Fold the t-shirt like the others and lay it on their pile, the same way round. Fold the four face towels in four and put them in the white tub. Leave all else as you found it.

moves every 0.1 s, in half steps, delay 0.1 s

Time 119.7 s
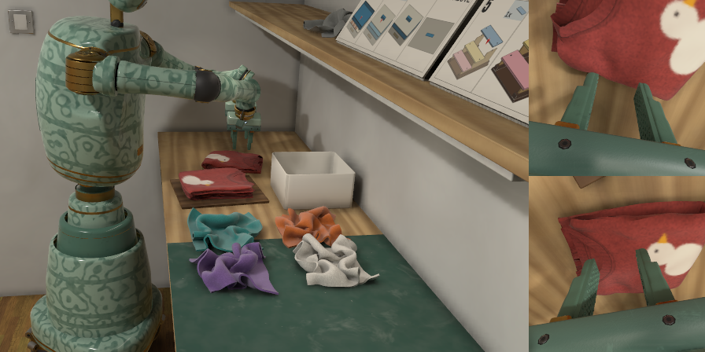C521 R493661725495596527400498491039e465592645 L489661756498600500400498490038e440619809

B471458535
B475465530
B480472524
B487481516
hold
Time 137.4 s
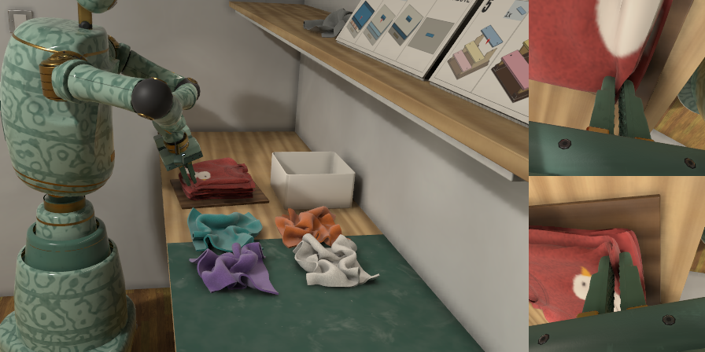C521 R461666652525593526410532471024e445584572 L451667683529595510409530472025e448618749

R478490496494500519503 L480490496494500519503
R473490494494500519500 L471490491495500517500e498504501
R469492491495500515500 L469492491495500515500
R473490492497500511500 L473490492496500513500
R479486494497500510503 L480484496497500510503
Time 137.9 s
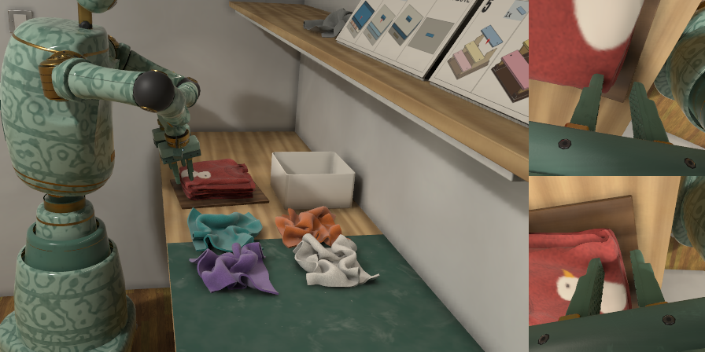C521 R455664650510597521406517470029e445580572 L445664681514599505406514470028e448618750

R487476496498500508500 L487476496498500506500
R490470497498500506500 L490472497499500504500
R494470498 L492470498499500504500
R496472499498500501500 L496470499
R498472499 L501470498
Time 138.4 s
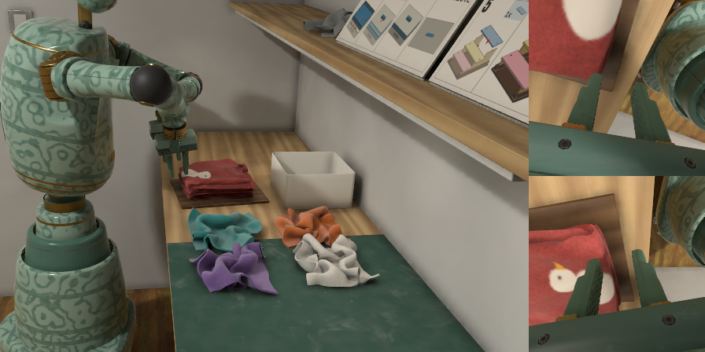C521 R452658649505598520405511470032e444576571 L442658680509600503405509470031e450611749

R501472498 L501472498500500500503e508480494
R503470497 L501472496e508480494
R503470497 L503470497e508476494
R505472497 L504470495
R505472497500500500503 L506472495
